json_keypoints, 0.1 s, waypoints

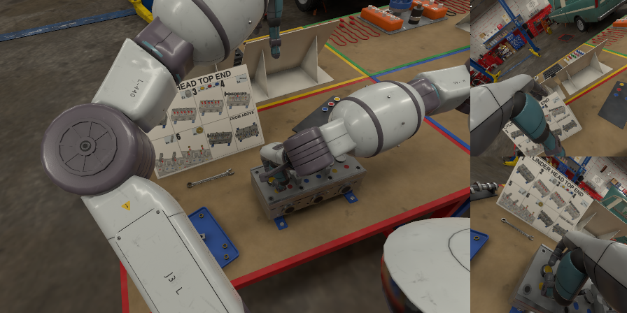R 612 38 111, 0 0 -100, 100 0 0, 7, tips 24 38 133, 27 76 135, 9 55 81. L 804 -16 438, 0 0 -100, -100 0 0, 119, tips 22 14 152, 30 -130 154, 6 -130 154. Base. Camera 169 248 752, 66 -16 -73, -32 -94 -9
{"right": {"points": [612.4, 38.3, 231.2, 598.1, 38.2, 111.2, 625.4, 38.2, 111.1], "thumb": [23.9, 37.7, 132.8], "index": [26.5, 75.6, 134.9], "middle": [9.0, 55.2, 80.7]}, "left": {"points": [804.4, -16.5, 557.9, 734.8, -16.4, 437.9, 873.8, -16.4, 437.8], "thumb": [21.5, 13.6, 151.9], "index": [29.9, -129.6, 153.6], "middle": [5.8, -130.2, 154.5]}, "base": [0.0, 0.0, 0.000]}

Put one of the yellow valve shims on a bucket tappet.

{"right": {"points": [612.0, 38.3, 230.4, 596.3, 38.0, 110.5, 626.9, 38.1, 110.4], "thumb": [23.8, 34.6, 132.8], "index": [26.0, 78.6, 134.8], "middle": [9.0, 54.2, 81.7]}, "base": [0.1, 0.3, 0.000]}
